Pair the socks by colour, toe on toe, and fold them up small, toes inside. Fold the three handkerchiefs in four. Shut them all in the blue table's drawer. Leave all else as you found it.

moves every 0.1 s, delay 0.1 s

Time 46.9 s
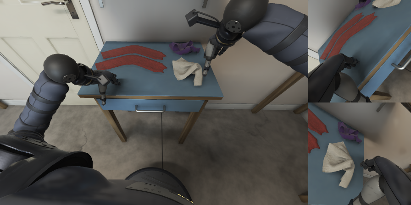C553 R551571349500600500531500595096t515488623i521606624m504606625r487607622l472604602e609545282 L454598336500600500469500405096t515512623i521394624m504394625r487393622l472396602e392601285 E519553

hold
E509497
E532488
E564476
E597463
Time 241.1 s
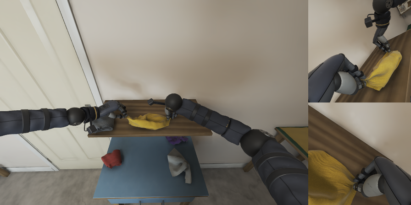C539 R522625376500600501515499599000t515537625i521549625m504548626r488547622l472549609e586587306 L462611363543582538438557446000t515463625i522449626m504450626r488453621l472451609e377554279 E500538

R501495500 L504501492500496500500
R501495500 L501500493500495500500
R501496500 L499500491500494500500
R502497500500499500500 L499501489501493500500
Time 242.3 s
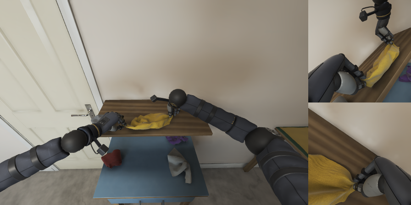C539 R525621377500600501510499600000t515537625i521549625m504548626r488547622l472549609e589585305 L463615346526582551462557427000t515463625i522449626m504450626r488453621l472451609e375593258 E500538

R504498501500498500500 L504504484500491500500
R504498501 L503504484500491501500
R503498501500499500500 L503503485500492501500
R502499500 L502502491500495500500
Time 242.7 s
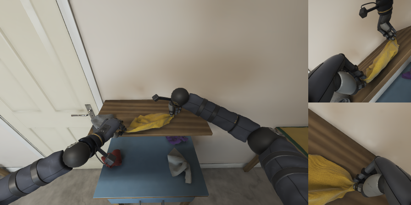C539 R526620377500600501507499600000t515537625i521549625m504548626r488547622l472549609e590584305 L464616339519582554472557423000t515463625i522449626m504450626r488453621l472451609e378600255 E500538

hold
hold
hold
hold
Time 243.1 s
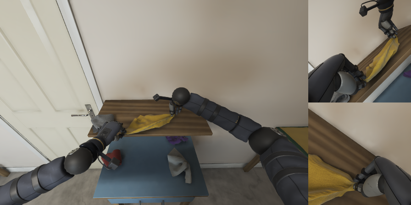C539 R527620377500600501507499600000t515537625i521549625m504548626r488547622l472549609e591584305 L464616339518582554473557423000t515463625i522449626m504450626r488453621l472451609e379601254 E500538

hold
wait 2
L499500500499500500500t501486496i498508497m500504498r500499501
L499501499498500501500t500495498i499500500m500496500r499492501l499493501
L499501499497500501500t500508499i499486501m500484500r499483501l499481501
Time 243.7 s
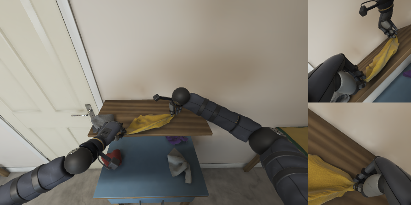C539 R527620377500600501507499600000t515537625i521549625m504548626r488547622l472549609e591584305 L464616339518583553473556422000t515462625i521448626m504449626r487451622l472449610e378601255 E500538

L499501499497500501500t500516500i500481500m500481500r500481500l500478500
L499501498497500501500t500517500i500482499m500484499r501482500l501486499
L499501498497500501500t500510500m500491499r501490499l501493499
L499501499497500501500m500496500l501496499
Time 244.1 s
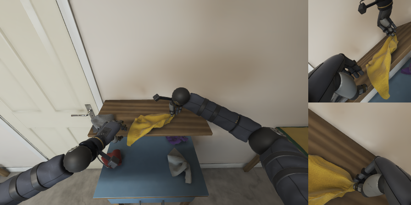C539 R527620377500600501507499600000t515537625i521549625m504548626r488547622l472549609e591584305 L464617338517585550472553420031t515477624i521430626m504431625r488430622l472429610e378599256 E500538

L499501499498500501500
Lr500499500
L500500499499500500500l500499500
hold
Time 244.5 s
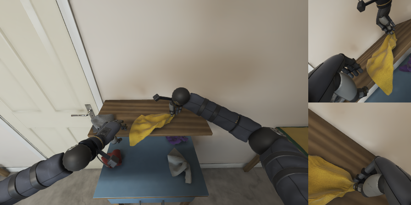C539 R527620377500600501507499600000t515537625i521549625m504548626r488547622l472549609e591584305 L463617338516587548472550418036t515479624i521428626m504428625r488428621l473426609e378599256 E500538

hold
hold
hold
R503500500500498500500 L497495498498499501500
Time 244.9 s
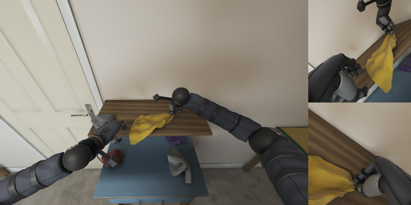C539 R527620377500600501507499600000t515537625i521549625m504548626r488547622l472549609e591584305 L463617338516587547472550418036t515479624i521428626m504428625r488428621l472426609e378599256 E500538

R506500500500497500500 L495490496497498501500
R507500500500497500500 L495487495496497501500
R508500499500497500500 L496488495495497502500
R508499500500497500500 L495488495496497502500
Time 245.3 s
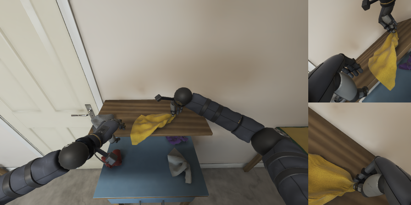C539 R529620377500600501503499600000t515537625i521549625m504548626r488547622l472549609e594584304 L461613336513589543474545415036t515479624i521428626m504428625r488428621l472426609e377596259 E500538

R507499500500497500500 L495488495496497501500
R507500500500498501500 L494488495495497501500
R507500500500497500500 L496488496495497502500
R508500500500497500500e506503495 L501491507493496502500
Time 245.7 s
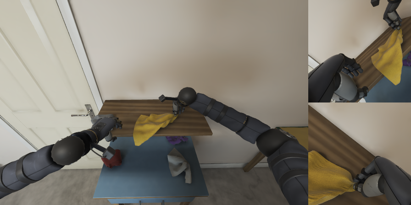C539 R532620377500600501499499600000t515537625i521549625m504548626r488547622l472549609e597583302 L459608333509592537477539411036t515479624i521428626m504428625r488428621l472426609e377593262 E500538

R510500500500497500500 L506493520491495501500
R511501501500497500500 L509494527491494502500
R511501501500497500500 L510494527491494502500
R511500500500497500500 L510494526490494502500
